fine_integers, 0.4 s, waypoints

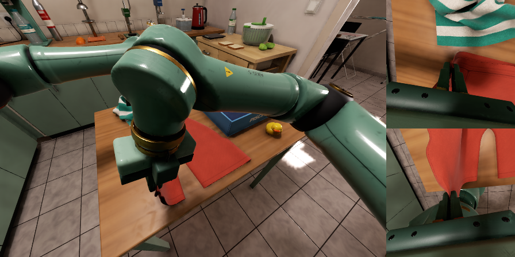R 327 86 137, -14 21 -97, 52 -81 -26, 4. L 587 204 84, -2 21 -98, 50 -84 -19, 7. Base. Head 3 46. Camera 229 5 399, 70 4 -72, 5 -100 0
32714,8638,13655,-27749,-8158,1146,350,58729,20384,8387,-28283,-7691,-543,703,0,0,0,523,7981

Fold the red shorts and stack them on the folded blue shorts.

34779,5358,16552,-26978,-7927,1412,316,59782,18601,10069,-27621,-7418,-729,791,2,11,0,531,7982
